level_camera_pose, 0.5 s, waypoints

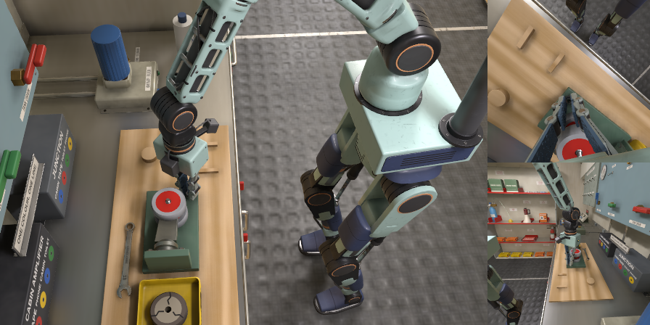R -122 961 588, 1 100 0, 85 -1 -53, 12. Base. Camera 1010, 0 82 57, 100 0 0
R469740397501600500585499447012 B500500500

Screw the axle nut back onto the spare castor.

R469723397501600500593499463001
